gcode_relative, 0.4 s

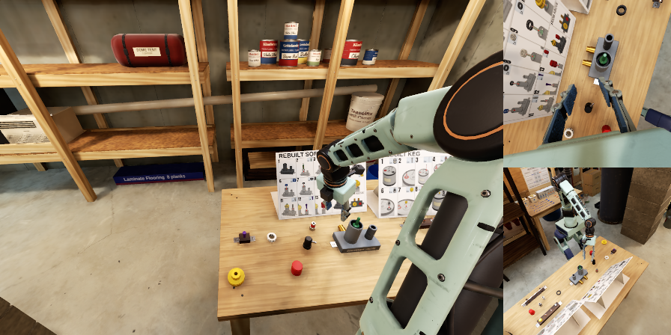R 484 -209 179, 19 -33 -93, -86 -51 0, 53. Base. Camera 8 128 696, 83 -7 -56, -8 -100 0

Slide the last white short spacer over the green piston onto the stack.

G91 G1 X16.7 Y85.1 Z-42.4 A0.0 B0.0 C9.7 S57.0
